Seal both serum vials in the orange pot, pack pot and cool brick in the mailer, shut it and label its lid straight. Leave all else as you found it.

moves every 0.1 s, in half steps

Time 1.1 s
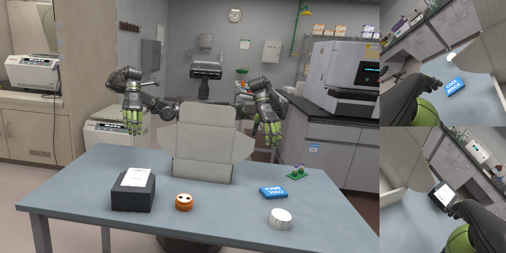C518 R453582477500600500525500403096t515488623i521606624m504606625r487607622l472604602e407553563 L577583470501600500476500597096t515512623i521394624m504394625r487393622l472396602e617570544

R501498502 L502498504
R502494504 L502494504
R502484504e500488500 L501486502e499488498
R501472502e500474500 L501474502e499474498
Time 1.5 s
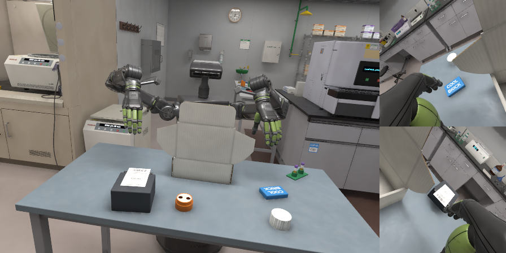C518 R453580477500600500525500403096t515488623i521606624m504606625r487607622l472604602e407552563 L577581470501600500476500597096t515512623i521394624m504394625r487393622l472396602e617569544

R501462502e500464500 L501462502e500464500
R502454504e500460500 L502454504e497458499
R502444504e503454501 L502444504e496452500
R501448502e502456499 L502448504e497454499
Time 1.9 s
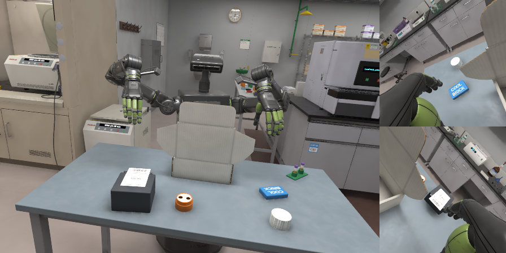C518 R453570477500600500525500403096t515488623i521606624m504606625r487607622l472604602e408543563 L577571470501600500476500597096t515512623i521394624m504394625r487393622l472396602e617560544

R501458502e499460498 L501458502e499460498
R501456502e500458500 L501456502e500458500
R502458504e500460500 L501458502e500458500
R502458504e500460500 L502458504e500460500
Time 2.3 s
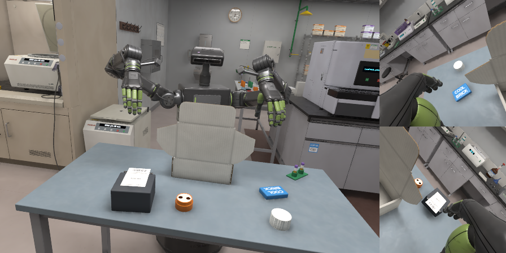C518 R453561477500600500525500403096t515488623i521606624m504606625r487607622l472604602e408533563 L577562470501600500476500597096t515512623i521394624m504394625r487393622l472396602e617550544

R502456504e500460500 L502458504e500460500
R502456504e500460500 L502456504e500460500
R502458504e500460500 L502458504e500460500
R501458502e499462498 L502460504e500462500
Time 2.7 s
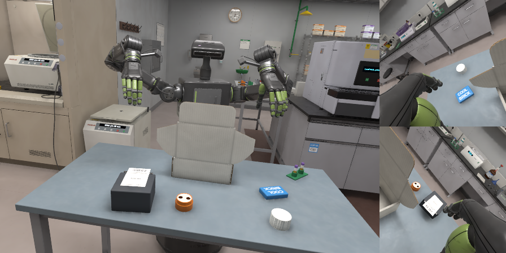C518 R453552477500600500525500403096t515488623i521606624m504606625r487607622l472604602e408524563 L577553470501600500476500597096t515512623i521394624m504394625r487393622l472396602e617542544

R501456502e499460498 L501458502e499460498
R502454504e500458500 L501454502e497456499
R502456504e500458500 L502456504e500458500
R502462504e499462498 L502462504e502462499
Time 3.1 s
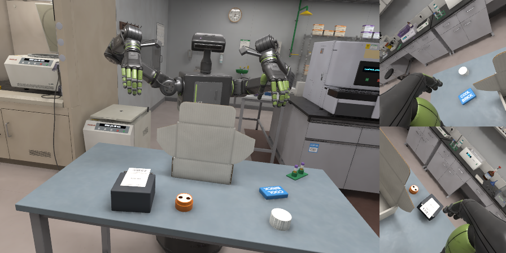C518 R453543477500600500525500403096t515488623i521606624m504606625r487607622l472604602e408515563 L577544470501600500476500597096t515512623i521394624m504394625r487393622l472396602e617532544

R502468504e497464499 L502468504e504466500
R502478504e497476499 L502480504e502476499
hold
hold
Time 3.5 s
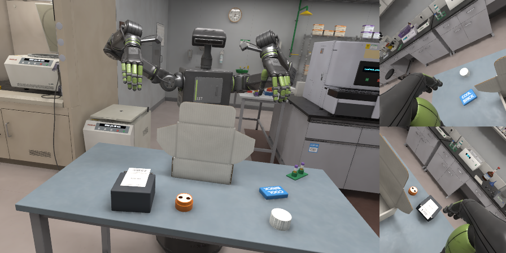C518 R453540477500600500525500403096t515488623i521606624m504606625r487607622l472604602e407510563 L577541470501600500476500597096t515512623i521394624m504394625r487393622l472396602e618527544

L502496504
hold
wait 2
Rr500498500
Ri501500500m501500500r500475500l501490505
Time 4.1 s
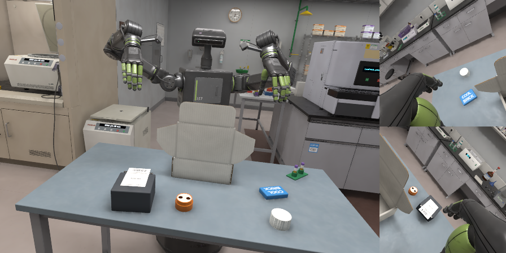C518 R453540477500600500525500403096t515488623i521606624m504606625r487606622l472604602e407510563 L577541470501600500476500597096t515512623i521394624m504394625r487393622l472396602e618527544

Ri502500500m502500500r501445484l504460505
Ri502500500r502442458l507438483
Rr502464448l506450456
Rr501489463l503478457
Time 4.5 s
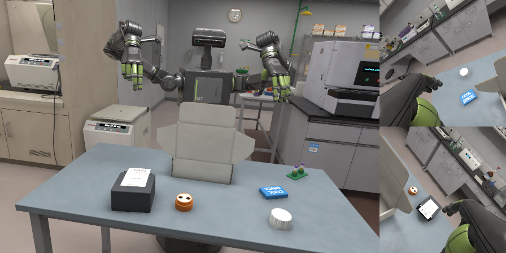C518 R453540477500600500525500403096t515488623i523605624m506606625r489541582l478541586e407510563 L577541470501600500476500597096t515512623i521394624m504394625r487393622l472396602e617527544

Rr501499485l500498478
Rr501500496l501500494
Rl501500498
Rr500500499l501500498 Lr500502501
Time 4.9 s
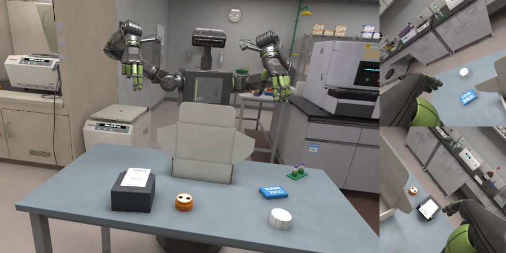C518 R453540477500600500525500403096t515488623i523606624m506606625r490540567l479538563e407510563 L577541470501600500476500597096t515512623i521394624m504394625r487393622l472396602e617527544

Rl500500498 Li501500500m501500500r500525500l501510505
Rl500500498 Li502500500m502500500r501555484l504540505
Li502500500r502558458l507562483
Lr502536448l506550456
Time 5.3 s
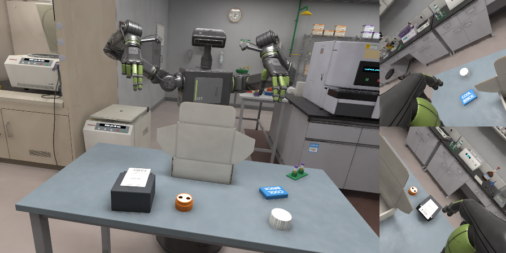C518 R453540477500600500525500403096t515488623i523606624m506606625r490540566l479538561e407510563 L577541470501600500476500597096t515512623i523395624m506394625r489455592l478452597e617527544

Rl500501499 Lr501511463l503522457
Lr501501485l500501476
Lr500500496l500499492
Ll500500496
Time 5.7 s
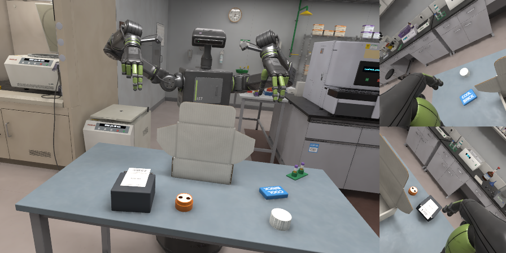C518 R453539477500600500525500403096t515488623i523606624m506606625r490540566l479539560e407510563 L577541470501600500476500597096t515512623i523394624m506394625r490459567l478461561e617527544

R499498503 Lr500500499l500500498
R495496503500502500500
R488496507499504498500
R480496509499506498500
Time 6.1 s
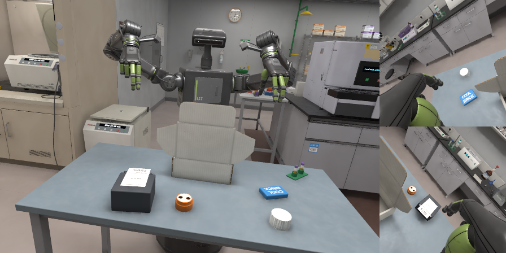C518 R451539478501600500523500403096t515488623i523606624m506606625r490540566l479539560e407511564 L577541470501600500476500597096t515512623i523394624m506394625r490460566l478461560e617527544

R473496510499506498500e490508515 Ll501500500
R469498510498506496500e489510517
R467500511498508496500e486518516
R464502512500510496500e484524517
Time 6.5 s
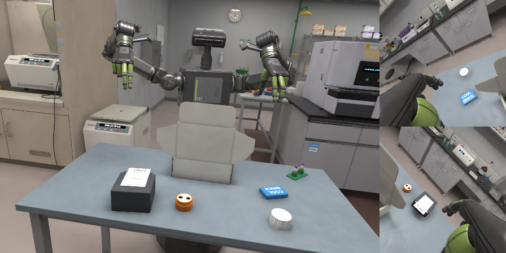C518 R444540479503600499517498402096t515488623i523606624m506606625r490540566l479539560e404515567 L577541470501600500476500597096t515512623i523394624m506394625r490460566l479461560e618527544

R460502514502510495500e484526517
R461506516501510493500e483530516
R463510515501510493500e482536517
R465512514501508493500e483538511
